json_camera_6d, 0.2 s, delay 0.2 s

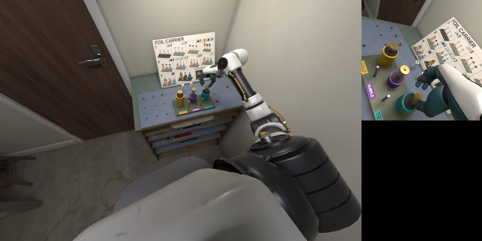R 149 -212 731, -1 52 86, -77 -56 32, 25, tips 9 27 124, 27 65 125, 6 69 126, -10 43 56, -22 41 51. Base. Camera 672, 0 -52 -86
{"arm": {"position": [0.149, -0.212, 0.731], "rotation": [-0.643, 0.651, -0.403, -0.766, -0.557, 0.322], "gripper": 0.025, "thumb": [0.009, 0.027, 0.124], "index": [0.027, 0.065, 0.125], "middle": [0.006, 0.069, 0.126], "ring": [-0.010, 0.043, 0.056], "little": [-0.022, 0.041, 0.051]}, "base": [0.000, 0.000, 0.000]}

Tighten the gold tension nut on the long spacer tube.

{"arm": {"position": [0.092, -0.220, 0.690], "rotation": [-0.626, 0.663, -0.411, -0.780, -0.536, 0.322], "gripper": 0.038, "thumb": [0.015, 0.020, 0.124], "index": [0.024, 0.073, 0.125], "middle": [0.006, 0.073, 0.125], "ring": [-0.010, 0.038, 0.063], "little": [-0.021, 0.039, 0.059]}, "base": [0.000, 0.000, 0.000]}
